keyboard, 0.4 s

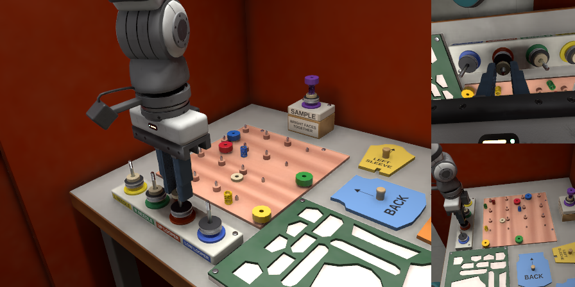R -82 303 472, 0 100 0, -71 -1 71, 21. Base. Camera 368, -4 45 89, 100 9 0

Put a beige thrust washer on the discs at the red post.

> f8 x8
